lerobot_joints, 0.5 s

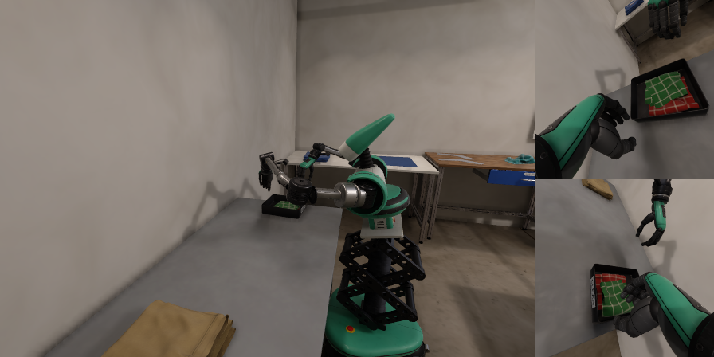R joints 88 76 -53 125 104 -73 -7, 438 -192 194, 0 1 -100, 56 83 1, 34, tips 15 22 124, 21 71 125, 4 71 126, -13 72 121, -27 74 109. L joints 112 38 -82 85 106 -68 -17, 590 65 201, 1 0 -100, -44 90 0, 34, tips 15 -22 124, 21 -71 126, 4 -71 125, -12 -72 122, -28 -73 109. Torso joints 167. Base. Camera 23 1377 681, 38 -88 -29, -92 -40 -1
{"right_j1.pos": 88.0, "right_j2.pos": 76.4, "right_j3.pos": -53.2, "right_j4.pos": 124.6, "right_j5.pos": 104.4, "right_j6.pos": -73.0, "right_j7.pos": -6.6, "right_grip.pos": 36, "right_thumb_x.pos": 15.1, "right_thumb_y.pos": 22.3, "right_thumb_z.pos": 124.3, "right_index_x.pos": 20.9, "right_index_y.pos": 71.4, "right_index_z.pos": 125.1, "right_middle_x.pos": 3.8, "right_middle_y.pos": 71.5, "right_middle_z.pos": 125.6, "right_ring_x.pos": -12.5, "right_ring_y.pos": 71.5, "right_ring_z.pos": 121.3, "right_little_x.pos": -27.4, "right_little_y.pos": 73.9, "right_little_z.pos": 109.0, "left_j1.pos": 111.5, "left_j2.pos": 38.3, "left_j3.pos": -82.4, "left_j4.pos": 84.6, "left_j5.pos": 105.8, "left_j6.pos": -67.7, "left_j7.pos": -17.4, "left_grip.pos": 35, "left_thumb_x.pos": 15.2, "left_thumb_y.pos": -22.5, "left_thumb_z.pos": 124.1, "left_index_x.pos": 21.2, "left_index_y.pos": -70.9, "left_index_z.pos": 125.6, "left_middle_x.pos": 3.8, "left_middle_y.pos": -71.1, "left_middle_z.pos": 125.3, "left_ring_x.pos": -12.5, "left_ring_y.pos": -71.6, "left_ring_z.pos": 121.8, "left_little_x.pos": -27.9, "left_little_y.pos": -73.2, "left_little_z.pos": 109.5, "t1.pos": 167.2, "forward.pos": 0.0, "left.pos": 0.0, "turn_left.pos": 0.0}

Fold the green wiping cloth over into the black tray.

{"right_j1.pos": 89.6, "right_j2.pos": 81.0, "right_j3.pos": -52.6, "right_j4.pos": 131.4, "right_j5.pos": 97.4, "right_j6.pos": -72.6, "right_j7.pos": 12.3, "right_grip.pos": 36, "right_thumb_x.pos": 15.3, "right_thumb_y.pos": 21.5, "right_thumb_z.pos": 124.5, "right_index_x.pos": 20.9, "right_index_y.pos": 71.3, "right_index_z.pos": 125.1, "right_middle_x.pos": 3.8, "right_middle_y.pos": 71.4, "right_middle_z.pos": 125.6, "right_ring_x.pos": -12.5, "right_ring_y.pos": 71.5, "right_ring_z.pos": 121.2, "right_little_x.pos": -27.5, "right_little_y.pos": 74.0, "right_little_z.pos": 108.8, "left_j1.pos": 114.8, "left_j2.pos": 55.5, "left_j3.pos": -85.3, "left_j4.pos": 99.7, "left_j5.pos": 102.3, "left_j6.pos": -66.5, "left_j7.pos": -5.9, "left_grip.pos": 35, "left_thumb_x.pos": 15.5, "left_thumb_y.pos": -22.2, "left_thumb_z.pos": 123.8, "left_index_x.pos": 21.2, "left_index_y.pos": -70.8, "left_index_z.pos": 125.6, "left_middle_x.pos": 3.9, "left_middle_y.pos": -71.1, "left_middle_z.pos": 125.5, "left_ring_x.pos": -12.5, "left_ring_y.pos": -71.6, "left_ring_z.pos": 121.8, "left_little_x.pos": -27.9, "left_little_y.pos": -73.4, "left_little_z.pos": 109.5, "t1.pos": 167.4, "forward.pos": 0.0, "left.pos": -0.1, "turn_left.pos": 0.0}
